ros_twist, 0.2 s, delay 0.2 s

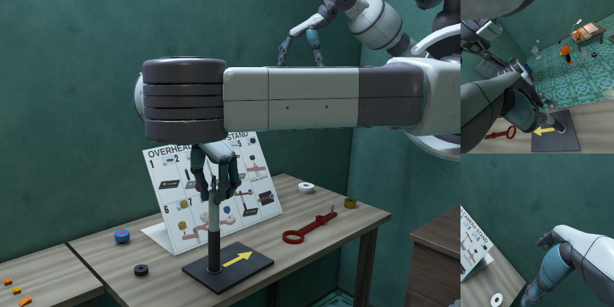R 592 -382 468, 0 0 -100, 100 0 0, 119, tips 21 -14 152, 34 130 154, 9 130 155. L 543 249 222, -1 -1 -100, 100 2 -1, 13, tips 30 -40 153, 34 -74 155, 8 -73 154. Camera 33 1043 627, 48 -82 -31, -86 -51 1

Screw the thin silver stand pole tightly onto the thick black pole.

right_twist: {linear: {x: 0.001, y: 0.000, z: 0.000}, angular: {x: 0.00, y: 0.00, z: 0.00}}
right_gripper: {position: 0.119}
right_thumb: {thumb_x: 0.000, thumb_y: 0.000, thumb_z: 0.000}
right_index: {index_x: 0.000, index_y: 0.000, index_z: 0.000}
right_middle: {middle_x: 0.000, middle_y: 0.000, middle_z: 0.000}
left_twist: {linear: {x: -0.003, y: -0.001, z: 0.000}, angular: {x: 0.00, y: 0.00, z: 0.00}}
left_gripper: {position: 0.000}
left_thumb: {thumb_x: -0.009, thumb_y: -0.002, thumb_z: -0.002}
left_index: {index_x: 0.000, index_y: 0.000, index_z: 0.000}
left_middle: {middle_x: 0.000, middle_y: 0.000, middle_z: 0.000}
